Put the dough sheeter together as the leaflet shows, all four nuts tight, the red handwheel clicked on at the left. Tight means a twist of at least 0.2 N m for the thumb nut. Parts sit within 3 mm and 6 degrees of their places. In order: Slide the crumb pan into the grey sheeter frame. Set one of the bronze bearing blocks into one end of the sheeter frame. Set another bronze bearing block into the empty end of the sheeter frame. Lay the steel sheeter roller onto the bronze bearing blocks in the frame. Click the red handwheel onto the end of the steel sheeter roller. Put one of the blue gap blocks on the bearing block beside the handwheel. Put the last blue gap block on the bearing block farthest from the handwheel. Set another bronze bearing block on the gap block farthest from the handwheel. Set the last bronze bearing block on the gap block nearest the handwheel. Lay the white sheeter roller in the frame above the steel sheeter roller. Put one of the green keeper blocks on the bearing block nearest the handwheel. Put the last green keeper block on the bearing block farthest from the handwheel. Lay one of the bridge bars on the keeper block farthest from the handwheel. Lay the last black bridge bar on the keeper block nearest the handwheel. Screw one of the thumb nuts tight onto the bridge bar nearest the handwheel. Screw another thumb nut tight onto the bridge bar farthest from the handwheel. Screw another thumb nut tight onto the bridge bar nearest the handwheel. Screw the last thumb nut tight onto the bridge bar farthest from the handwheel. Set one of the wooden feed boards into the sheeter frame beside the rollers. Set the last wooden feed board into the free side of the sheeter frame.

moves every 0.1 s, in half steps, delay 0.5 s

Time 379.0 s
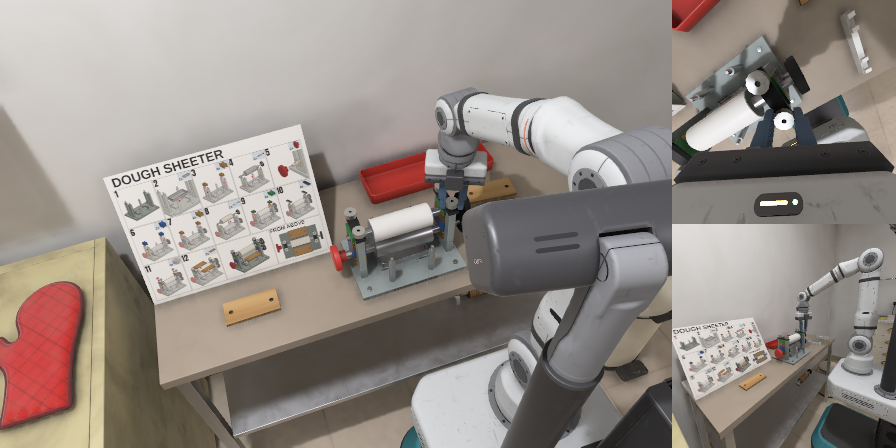C549 R537699426500600499596500472025e566604346

R494498500500608502500
R494498500500608502500
R494498500500608500500
R494498501500600500500
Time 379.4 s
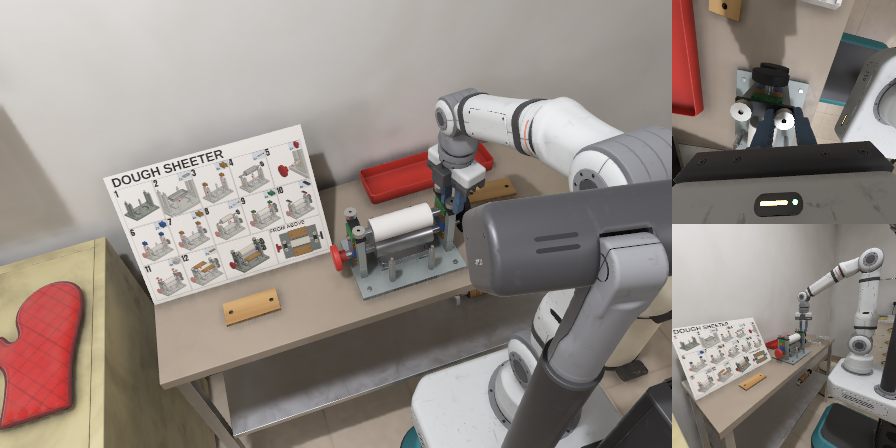C549 R538699426500600500547500412025e566604345

R494498501502564502500
R494498501502524502500
hold
hold
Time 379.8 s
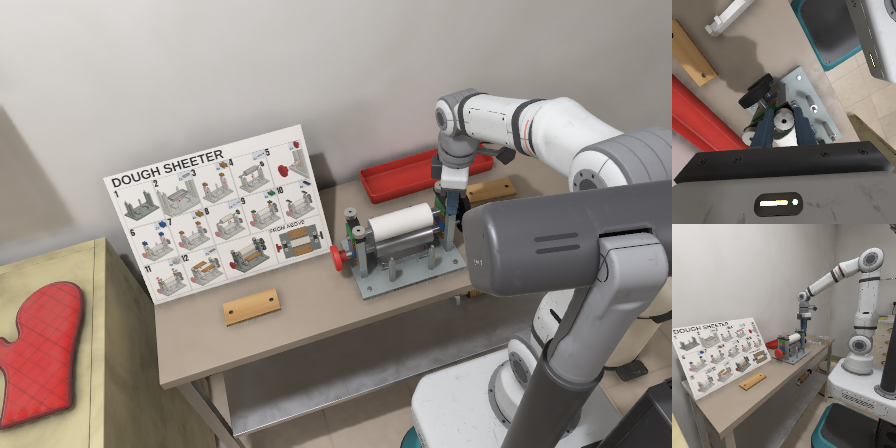C549 R538699426500600499459500409025e566604345

R498500500500500500500
hold
hold
hold
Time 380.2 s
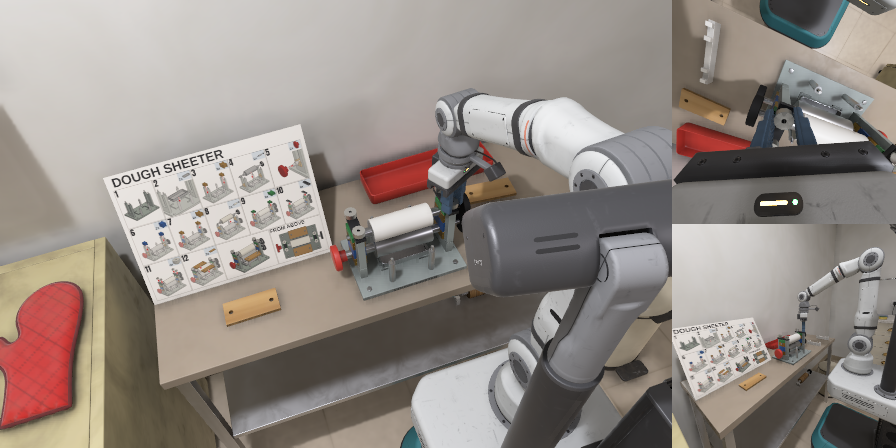C549 R538699425500600499428500430025e566604345

R500500500
hold
hold
hold
R500500500500500500510
R500500500500500500508
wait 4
R500500500500490500500
R496498502500450500500
R494498501500410502500
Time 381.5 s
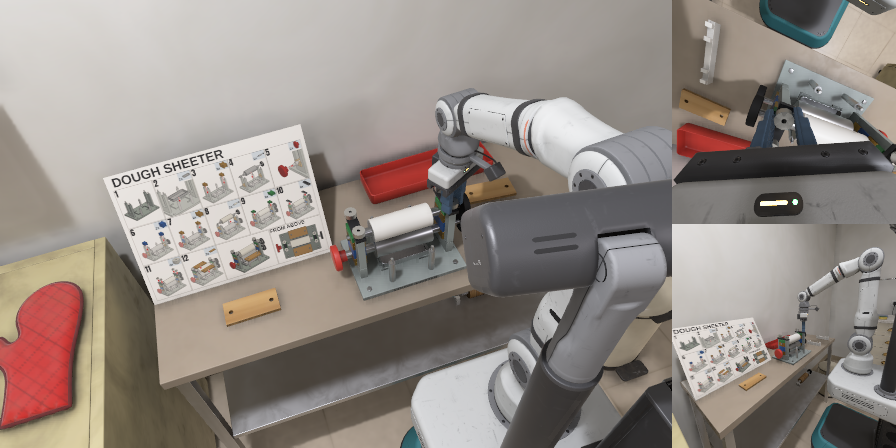C549 R538699425500600499428500430030e566604345

R496500500500392502500
R500500500500390500500
R500500500500388500500
R500500500500388500500
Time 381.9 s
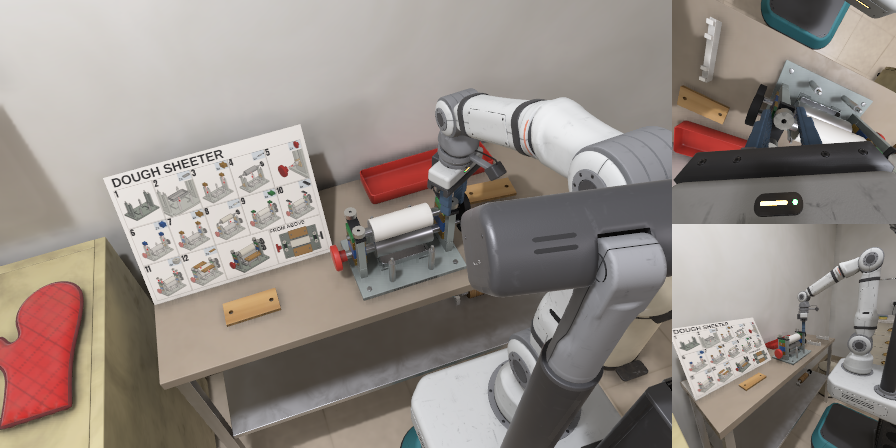C549 R537699426500600499440500420033e566604345

R500500500500390500500
R500498500500390500500
R500500500500390500500
R500500500500390500500
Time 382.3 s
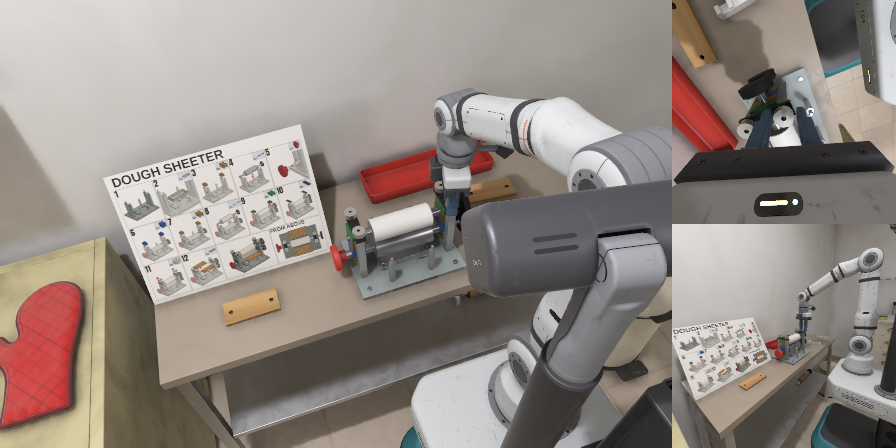C549 R537699426500600499508499400033e566604346

R500500500500390500500
R500500500500390500500
R502500500500390500500
R500500500500388500500
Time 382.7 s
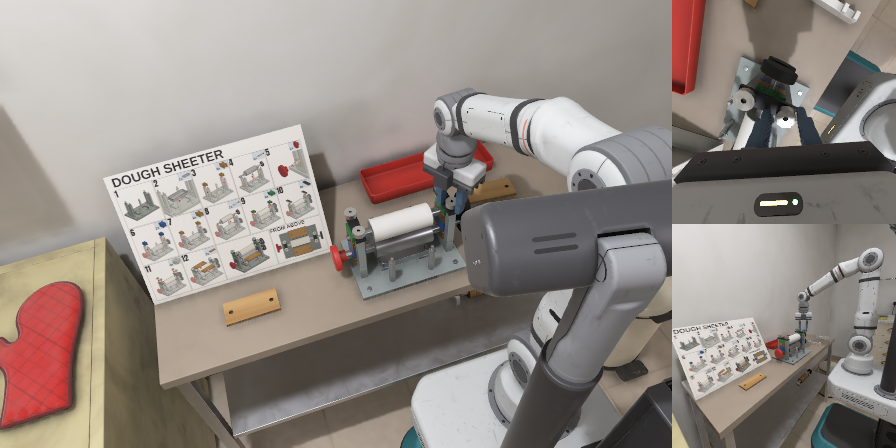C549 R537699426500600499579500439033e566604346

R500500500500388500500
R500498500500390500500
R500498500500390500500
R500500500500390500500
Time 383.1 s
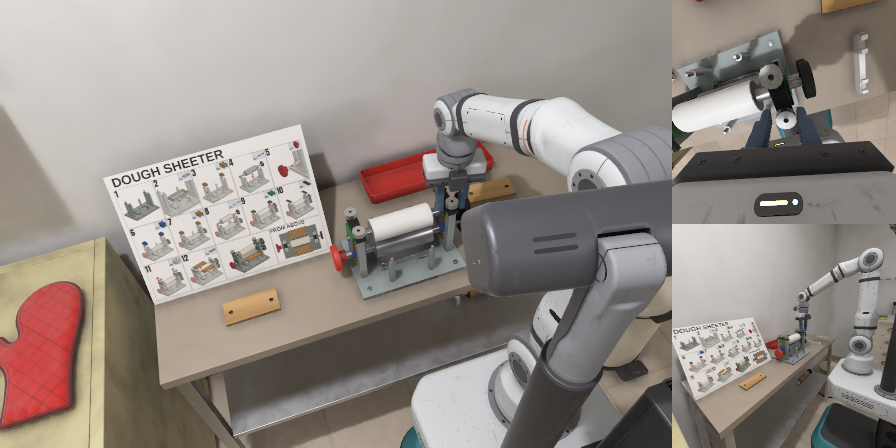C549 R537699426500600500598500518033e566604345

R500500500500390500500
R500500500500390500500
R500500500500390500500
R500500500500390500500
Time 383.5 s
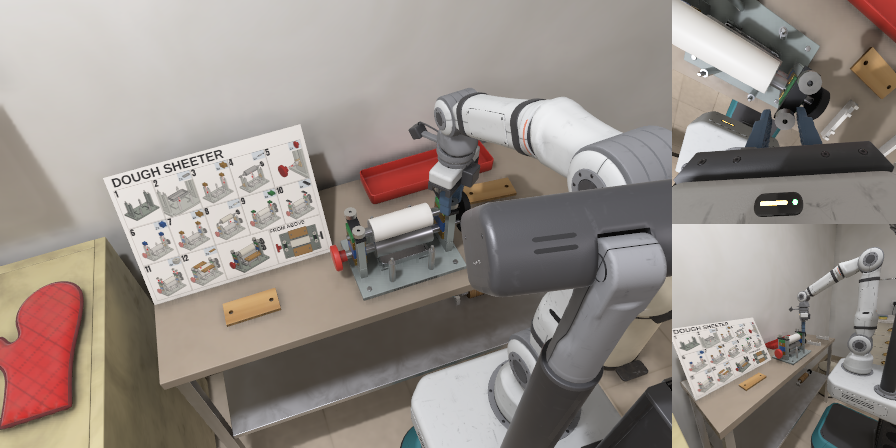C549 R537699426500600500552501585033e566604345

R500500500500390500500
R500500500500388500500
R500500500500388500500
R500500500502400500500
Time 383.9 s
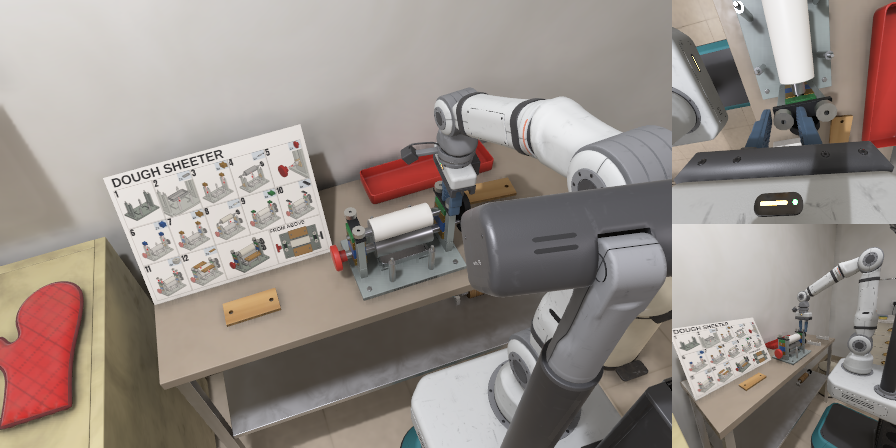C549 R537699426500600499472501596033e566604346

R500498500502442500500
R500498498500480500500
R500500500
R500500500500502500467
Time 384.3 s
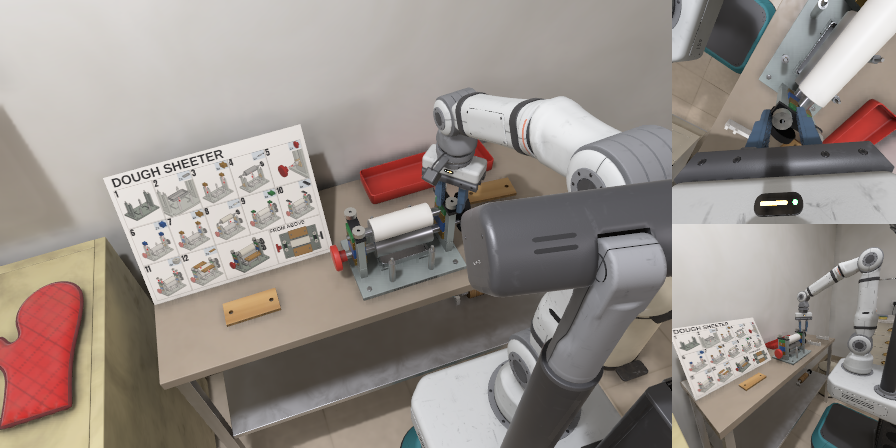C549 R537699426500600499410501543033e566604346

hold
R500500500500500500500
hold
hold
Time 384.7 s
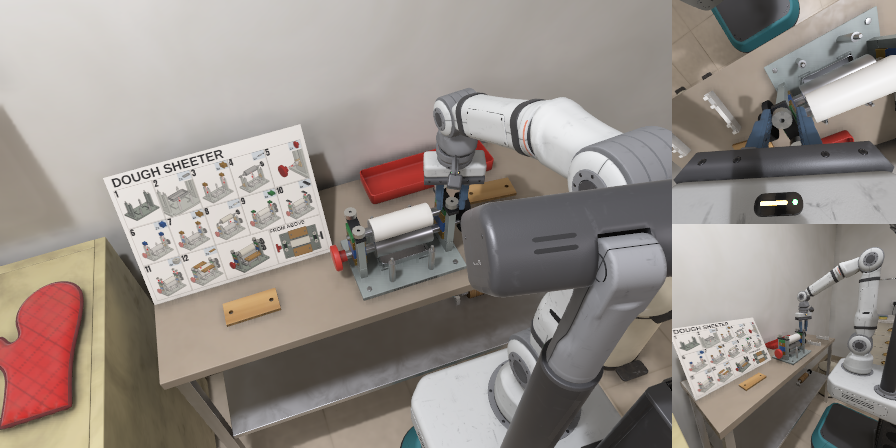C549 R537699426500600500400500507033e566604345

hold
hold
hold
R496500500500546502500
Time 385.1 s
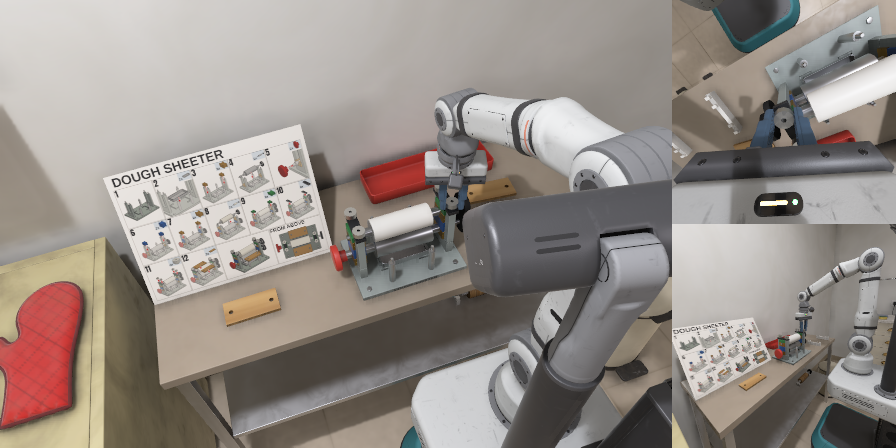C549 R537699426501600500400501508024e566604345

R496500500500594502500
R496500500500610500500
R496500500500612500500
R496500500500612502500
R496500500500612502500
R496500500500612500500
R498500502500612500500
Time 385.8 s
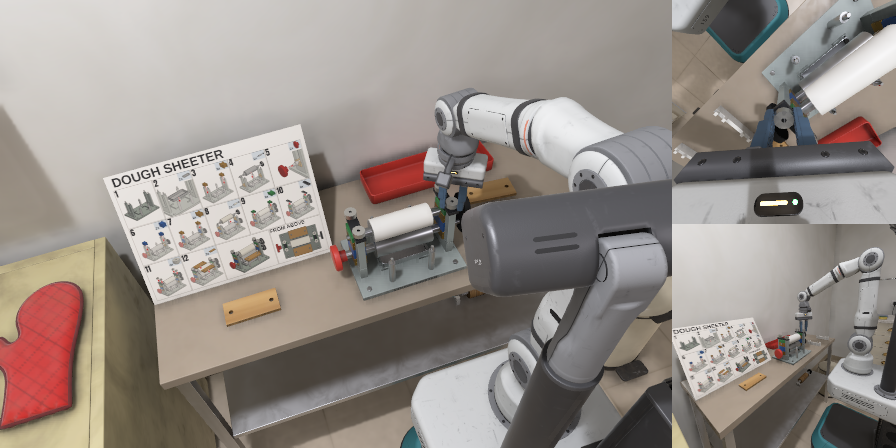C549 R537699426500600500409500541024e566604345

R498500500500612500500
R498500500500612500500
R498500500500610500500
R498500498500610500500
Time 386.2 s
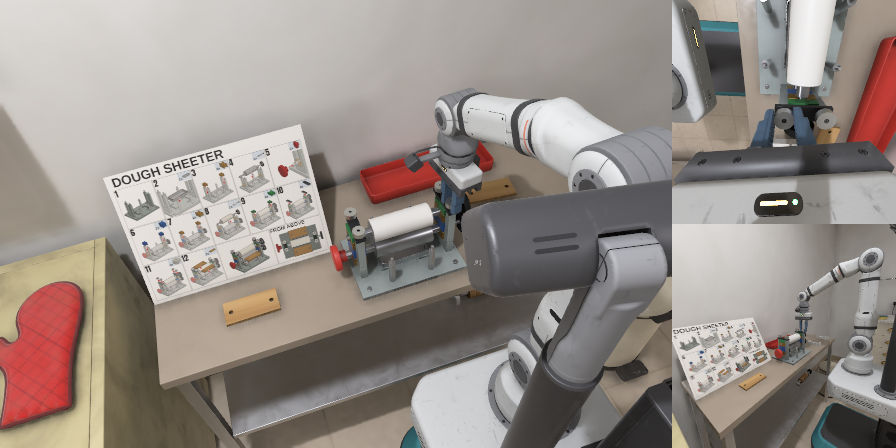C549 R537699426500600499469500595024e566604345

R498500498500612500500
R498500498500612500500
R496500498500612500500
R496500498500612500500
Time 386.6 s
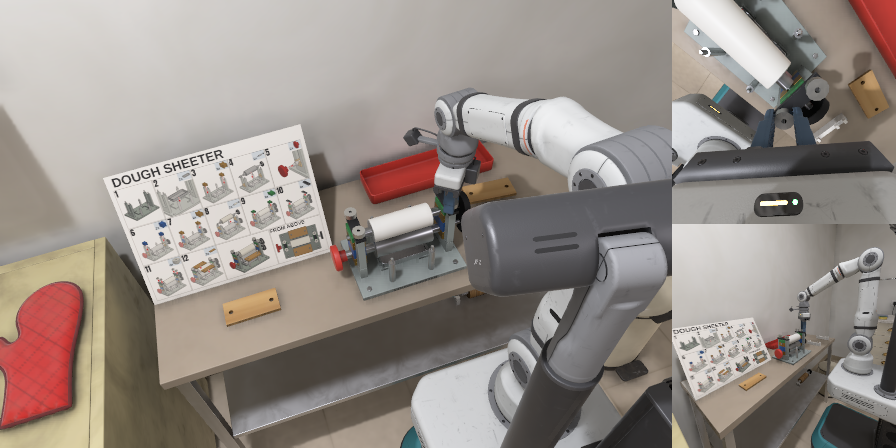C549 R537699426500600500558500581023e566604346

R496500498500612500500
R494500498500612500500
R494500498500612500500
R494500498500612502500
